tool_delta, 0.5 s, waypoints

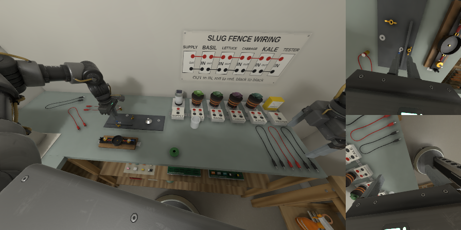R 436 345 202, 0 100 0, -18 0 -98, 110. L -354 534 461, 0 100 0, -10 0 -99, 20. Base. Camera 615, 0 75 66, 100 0 0

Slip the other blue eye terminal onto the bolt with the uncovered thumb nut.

R500500500 L488489529500500538500 B500500500
